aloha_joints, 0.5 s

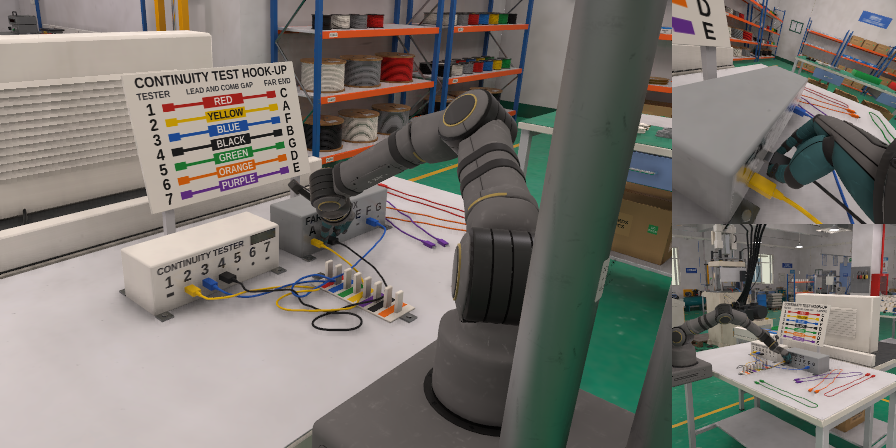R joints 55 59 48 89 71 -54 -36, 583 -274 37, 46 -4 -89, -1 -100 5, 8, tips 12 25 104, 13 52 105, 5 38 52. Torso joints 512. Base. Camera -200 563 525, 63 -68 -37, -73 -68 3
[0.962, 1.032, 0.846, 1.550, 1.234, -0.935, -0.623, 0.09, 0.012, 0.025, 0.104, 0.013, 0.052, 0.105, 0.005, 0.038, 0.052, 0.512, 0.000, 0.000, 0.000]

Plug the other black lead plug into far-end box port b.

[0.916, 1.068, 0.842, 1.475, 1.252, -0.949, -0.652, 0.00, 0.015, 0.048, 0.095, 0.018, 0.027, 0.094, 0.005, 0.038, 0.052, 0.512, 0.000, 0.000, 0.000]
